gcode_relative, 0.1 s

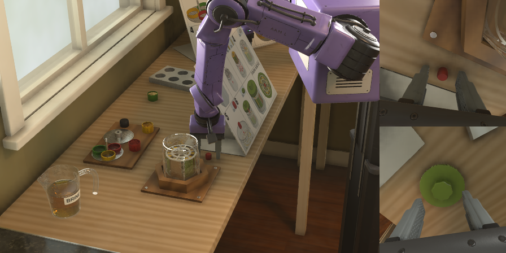R 229 -539 90, 0 0 -100, 64 -77 0, 64. L 376 -3 21, -2 -21 -98, 99 -12 0, 46. Base. Camera 466 1516 944, -2 -88 -48, -100 4 -3

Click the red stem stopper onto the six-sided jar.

G4 P0
